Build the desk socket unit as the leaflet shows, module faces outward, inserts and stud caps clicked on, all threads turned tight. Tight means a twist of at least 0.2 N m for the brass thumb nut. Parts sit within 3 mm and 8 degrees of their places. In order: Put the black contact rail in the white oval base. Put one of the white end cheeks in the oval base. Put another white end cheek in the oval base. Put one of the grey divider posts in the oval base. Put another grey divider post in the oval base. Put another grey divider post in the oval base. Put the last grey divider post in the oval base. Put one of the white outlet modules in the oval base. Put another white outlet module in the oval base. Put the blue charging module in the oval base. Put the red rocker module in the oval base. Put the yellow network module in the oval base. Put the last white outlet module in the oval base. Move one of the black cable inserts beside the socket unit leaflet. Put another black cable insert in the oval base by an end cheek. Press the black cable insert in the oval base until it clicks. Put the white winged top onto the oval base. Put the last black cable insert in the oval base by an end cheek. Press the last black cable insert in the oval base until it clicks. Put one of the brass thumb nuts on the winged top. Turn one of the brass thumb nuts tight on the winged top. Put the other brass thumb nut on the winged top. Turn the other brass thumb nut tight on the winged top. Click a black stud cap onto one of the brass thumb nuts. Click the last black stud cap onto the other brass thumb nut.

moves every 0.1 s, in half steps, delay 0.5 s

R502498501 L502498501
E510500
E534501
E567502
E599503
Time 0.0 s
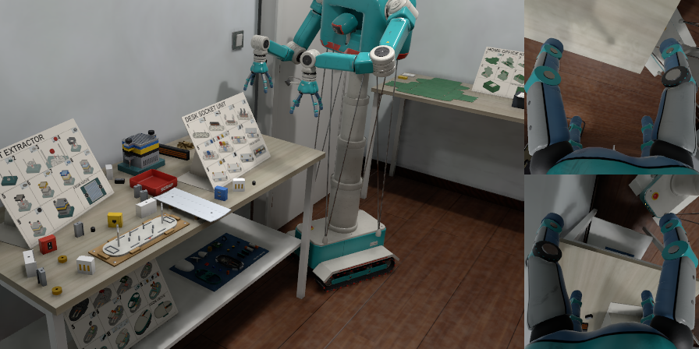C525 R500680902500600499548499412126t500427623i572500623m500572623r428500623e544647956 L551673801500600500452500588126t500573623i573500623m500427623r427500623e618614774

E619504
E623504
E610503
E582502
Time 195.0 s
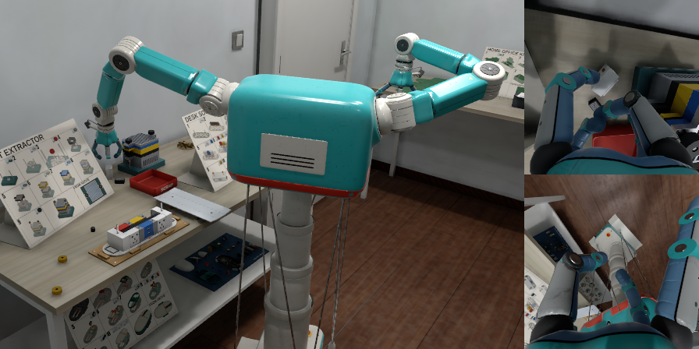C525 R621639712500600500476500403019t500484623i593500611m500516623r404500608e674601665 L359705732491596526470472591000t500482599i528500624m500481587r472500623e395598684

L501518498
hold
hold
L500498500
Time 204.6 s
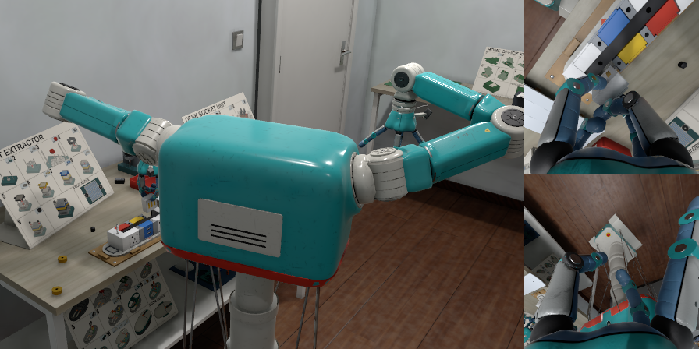C525 R595639597500600500468500405019t500484623i593500611m500516623r404500608e644601546 L416698637491599487443484419000t500482598i517500624m500481587r484500624e370613603

L496498494
L498498495497500501500
L501498498495500502500
L502500505492500506500
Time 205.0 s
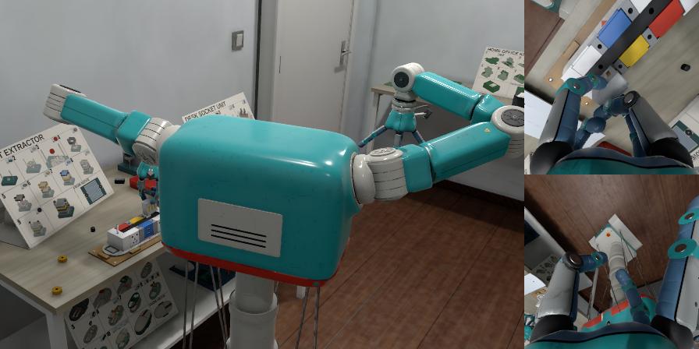C525 R595639597500600500468500405019t500484623i593500611m500516623r404500608e644601546 L416701636491599486443483420000t500482598i517500624m500481587r484500624e370615604

L504500508489500509500e512522525
L502500505
L501498503
L498498499
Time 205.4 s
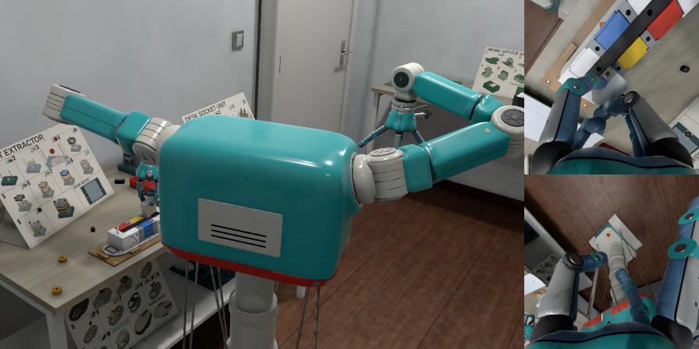C525 R595639597500600500468500405019t500484623i593500611m500516623r404500608e644601546 L416701635491598485443483420000t500482598i517500624m500481587r484500624e370615604

L497498501
hold
L500500500
L500504500
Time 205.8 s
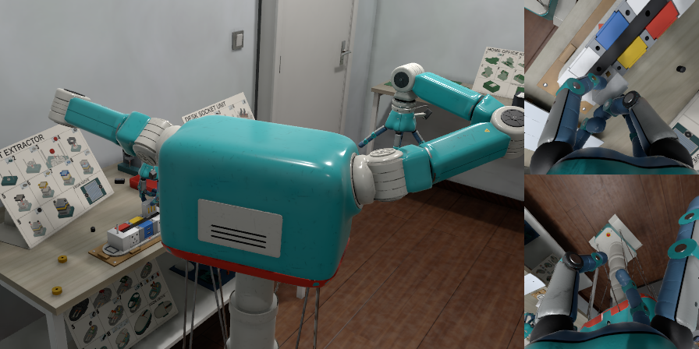C525 R595639597500600500468500405019t500484623i593500611m500516623r404500608e644602546 L416702637486597479444475421000t500482598i517500624m500481587r484500624e372619607

L501508498
L501506498
hold
hold
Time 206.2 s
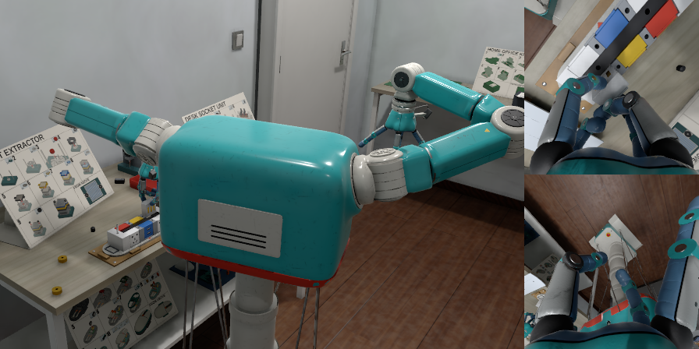C525 R595639597500600500468500405019t500484623i593500611m500516623r404500608e644602546 L416702637486597479444475421000t500482598i517500624m500481587r484500624e372619607

hold
hold
hold
L499496497
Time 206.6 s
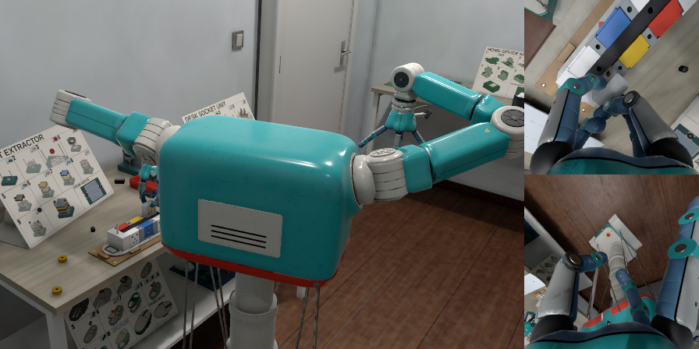C525 R595639597500600500468500405019t500484623i593500611m500516623r404500608e644602546 L416703637486597479444475421000t500482598i517500624m500481587r484500624e372620608

hold
hold
L498498499
hold
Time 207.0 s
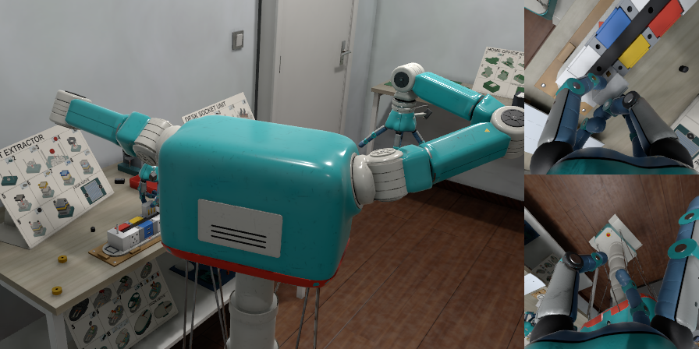C525 R595639597500600500468500405019t500484623i593500611m500516623r404500608e644602546 L416703637486597479444475421000t500482598i517500624m500481587r484500624e372620608

L500500500
L500518500496502501500
L500534500492502499500
L502534501
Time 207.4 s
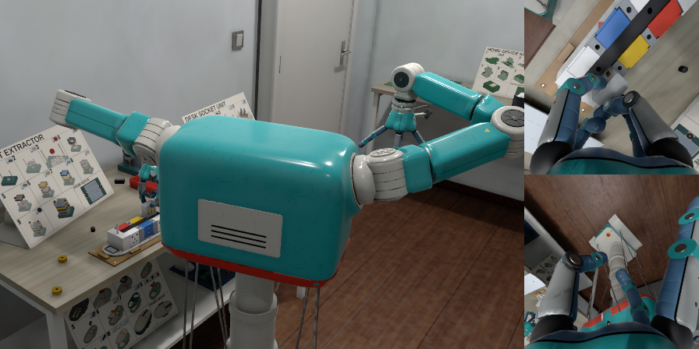C525 R595639597500600500468500405019t500484623i593500611m500516623r404500608e644602546 L416703637486597479444475421000t500482598i517500624m500481587r484500624e372620608

L500522500
L501510498
hold
hold
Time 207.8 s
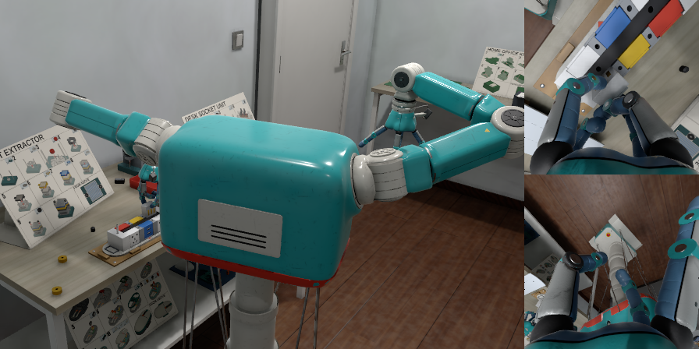C525 R595639597500600500468500405019t500484623i593500611m500516623r404500608e644602546 L416705637486597478444474422000t500482598i517500624m500481587r484500624e373621608

hold
Lt500496494i503500500r496500500
Lt500496493
Li504500500
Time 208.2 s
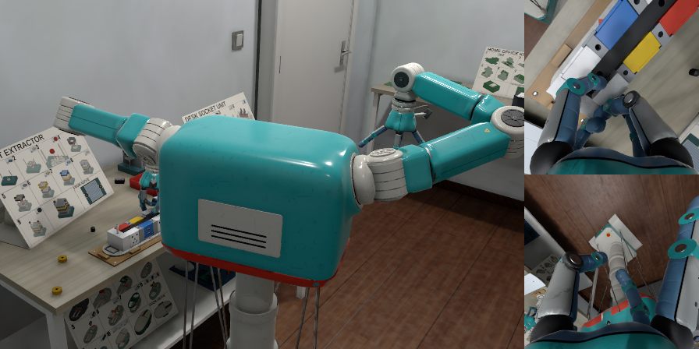C525 R595639597500600500468500405019t500484623i593500611m500516623r404500608e644602546 L416711637486596476443472422000t500482598i517500624m500481587r484500624e373626610

Lt500496492i504500499r496500500
L499498497t500496491i504500500
Li502500500
hold
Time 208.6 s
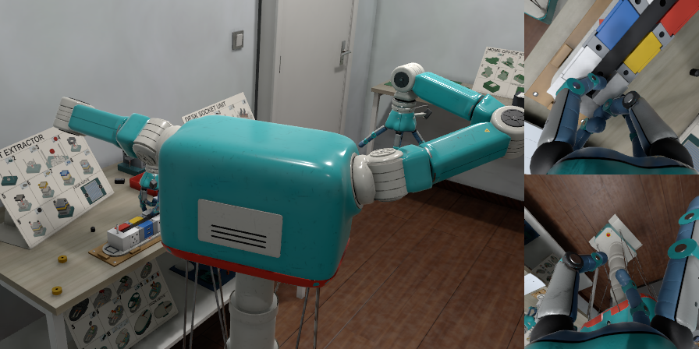C525 R595639597500600500468500405019t500484623i593500611m500516623r404500608e644602546 L416711637486596476443472422000t500482599i518500624m500481587r483500624e374626610

Lr499500499
hold
hold
L500488500r499500500
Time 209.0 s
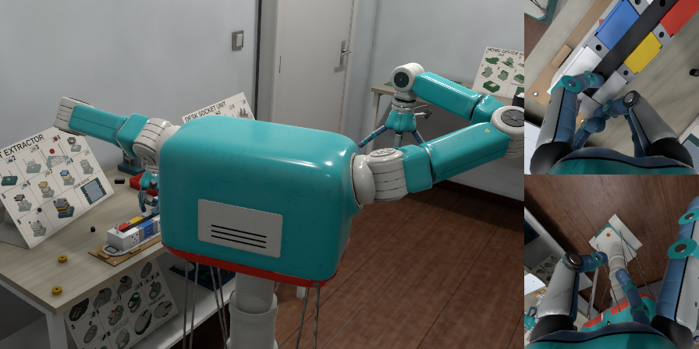C525 R595639597500600500468500405019t500484623i593500611m500516623r404500608e644602546 L416711637486596476443472422000t500482599i522500623m500481587r479500624e373626610

L500476500
L500464500
L500454500
L500450500
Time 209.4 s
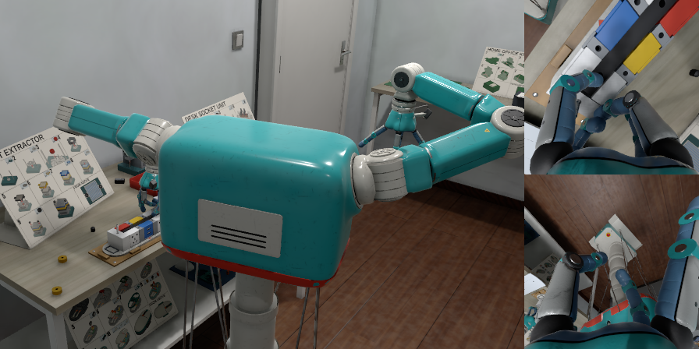C525 R595639597500600500468500405019t500484623i593500611m500516623r404500608e644602546 L416711637486596476443472422000t500483599i523500623m500481587r478500623e373626610

L499454497
L501472498
L500488500
hold
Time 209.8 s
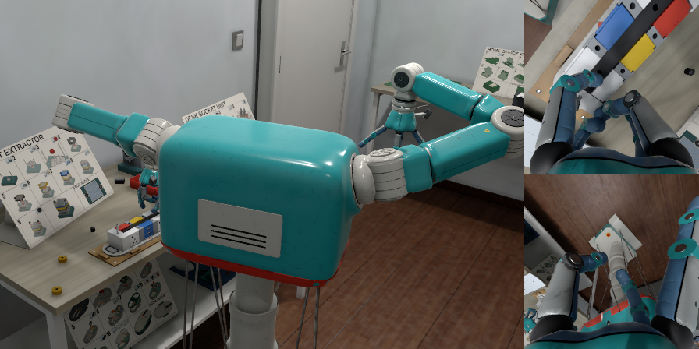C525 R595639597500600500468500405019t500484623i593500611m500516623r404500608e644602546 L416707637486596476443472422000t500482599i523500623m500481587r477500623e373623609

hold
B503500500
B513500500
B527500500
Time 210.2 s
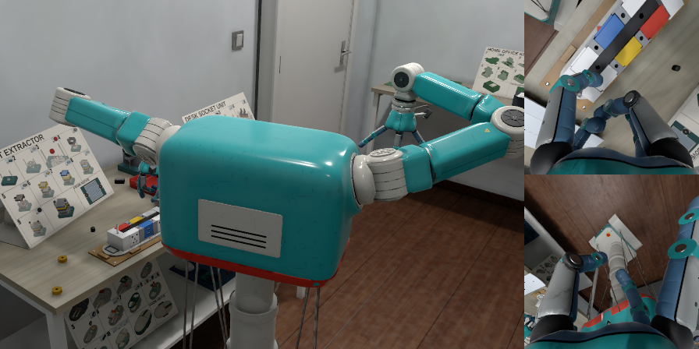C525 R595639597500600500468500405019t500484623i593500611m500516623r404500608e644602546 L416698637486596476443473422000t500483599i523500623m500481587r477500623e372618607

B539500500
B549500499
B557500499
B560500500
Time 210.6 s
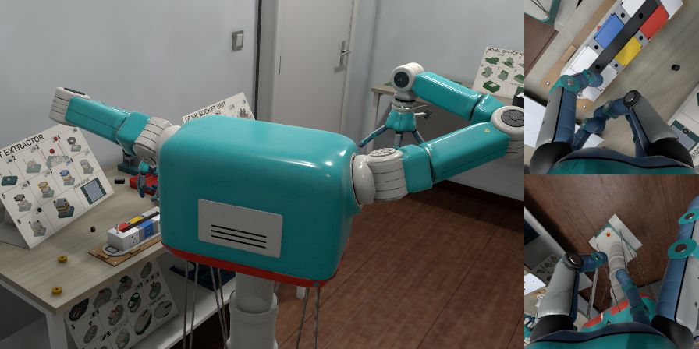C525 R595638597500600500468500405019t500484623i593500611m500516623r404500608e644602547 L416698637486596476443473422000t500482599i523500623m500481587r477500623e372618608

B558500500
B553500500
B545500500
B533500500
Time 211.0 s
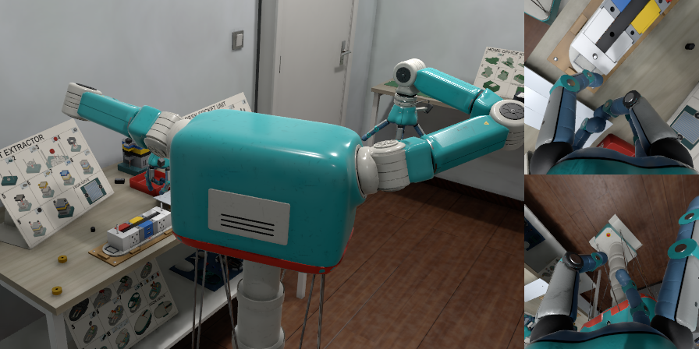C525 R600639613500600500468500405019t500484623i593500611m500516623r404500608e649602562 L421698653486596476443472422000t500482599i523500623m500481587r477500623e377618623

B519500500
hold
L498496493500500500500
hold
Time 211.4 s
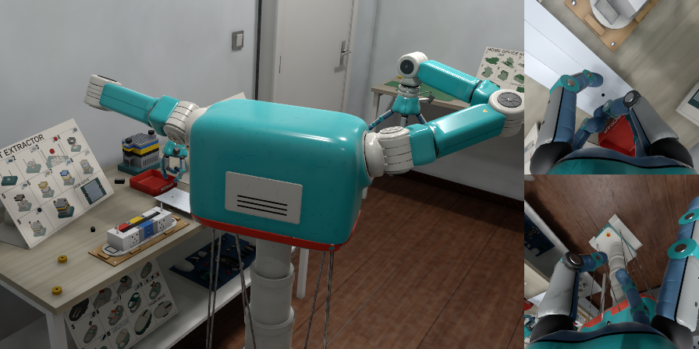C525 R608639637500600500468500405019t500484623i593500611m500516623r404500608e657602585 L429698676486596475443472422000t500483599i523500623m500481587r477500623e385618646

hold
hold
hold
hold
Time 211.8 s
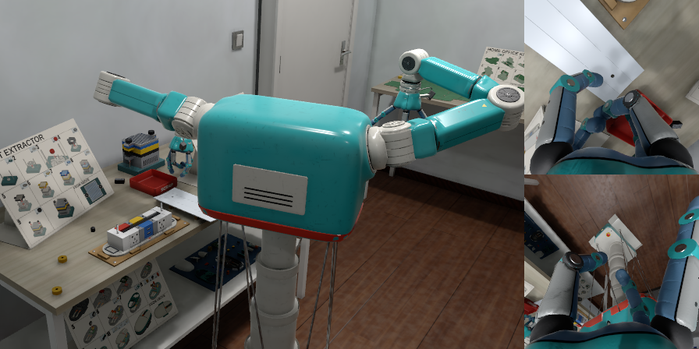C525 R611639645500600500469500405019t500484623i593500611m500516623r404500608e660602594 L432698685486596476443472422000t500482599i523500623m500481587r477500623e388618655

hold
hold
Li504500500r495500500
hold
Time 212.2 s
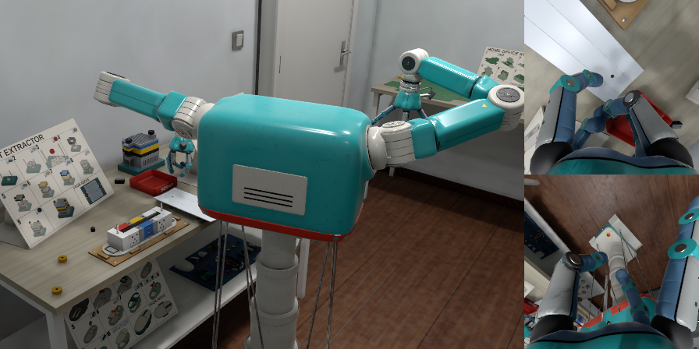C525 R611639646500600500468500405019t500484623i593500611m500516623r404500608e660602594 L432698685486596475443472422000t500483598i523500623m500481587r477500623e388618655

Li504500500
Li503500500
hold
hold
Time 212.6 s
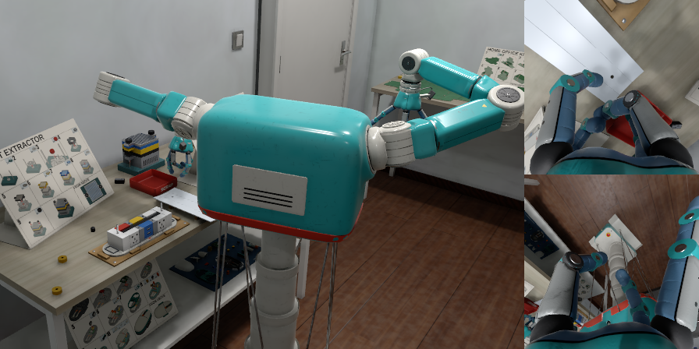C525 R611639645500600500468500405019t500484623i593500611m500516623r404500608e660602594 L432698685486596475443472422000t500482599i523500623m500481587r477500623e388618655

hold
hold
hold
hold
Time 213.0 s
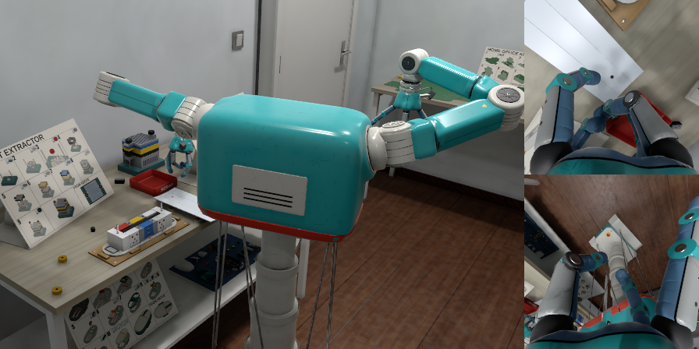C525 R611639645500600500469500405019t500484623i593500611m500516623r404500608e660602594 L432698685486596475443472422000t500483599i527500623m500481587r472500623e388618655

L475498510508474507500
L450498523516448514500
L435498528519436517500
L430500531521430518500
